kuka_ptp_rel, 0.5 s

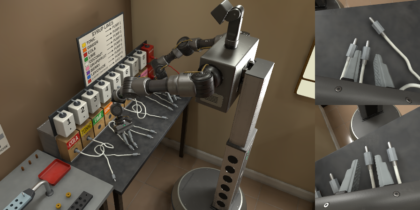R joints 72 6 -124 51 -71 39 146, 439 -164 49, -59 11 -80, 19 98 0, 29. L joints 75 13 -138 51 -73 32 109, 458 340 49, -53 18 -83, 31 95 0, 25. Torso joints 859. Camera -325 1288 1295, 41 -67 -62, -84 -53 1

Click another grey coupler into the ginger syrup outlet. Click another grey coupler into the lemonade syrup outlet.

R: PTP_REL {A1 -3.30, A2 -2.01, A3 -1.80, A4 -4.81, A5 1.68, A6 0.61, A7 -1.46}
R: GRIP(0.0)
L: PTP_REL {A1 -3.84, A2 -1.41, A3 -1.24, A4 -4.91, A5 1.87, A6 0.66, A7 -1.28}
L: GRIP(0.0)
